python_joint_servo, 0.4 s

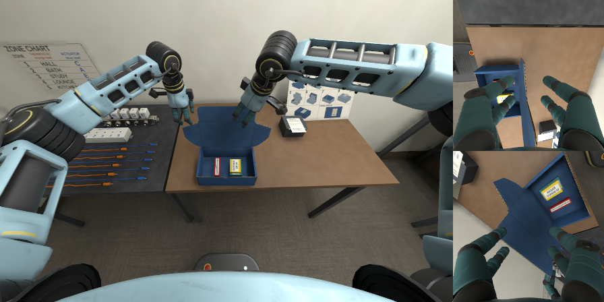R joints 113 32 -103 99 -89 70 105, 546 -69 1150, 39 13 -91, -75 62 -23, 66, tips 19 -41 131, 19 41 131, -19 41 131, -19 -41 131. L joints 87 30 -78 75 -102 91 43, 601 157 1093, 19 -3 -98, 98 0 19, 43, tips 19 30 131, 19 -29 131, -19 -29 131, -19 29 131. Torso joints 779. Base. Head 0 52. Camera 130 1 1473, 62 0 -79, 0 -100 0
right.servo_j([1.978, 0.564, -1.799, 1.727, -1.550, 1.230, 1.828])
right.gripper.move(0.066)
right.move_thumb(0.019, -0.041, 0.131)
right.move_index(0.019, 0.041, 0.131)
right.move_middle(-0.019, 0.041, 0.131)
right.move_ring(-0.019, -0.041, 0.131)
left.servo_j([1.522, 0.528, -1.354, 1.304, -1.772, 1.586, 0.752])
left.gripper.move(0.043)
left.move_thumb(0.019, 0.030, 0.131)
left.move_index(0.019, -0.029, 0.131)
left.move_middle(-0.019, -0.029, 0.131)
left.move_ring(-0.019, 0.029, 0.131)
torso.move(0.779)
base.move(0.000, 0.000, 0.000)
head.move(0.002, 0.902)

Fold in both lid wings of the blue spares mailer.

right.servo_j([1.954, 0.625, -1.809, 1.593, -1.542, 1.254, 1.299])
right.gripper.move(0.067)
right.move_ring(-0.019, -0.042, 0.131)
left.move_thumb(0.018, 0.030, 0.131)
left.move_index(0.019, -0.030, 0.131)
left.move_middle(-0.019, -0.030, 0.131)
left.move_ring(-0.019, 0.030, 0.131)
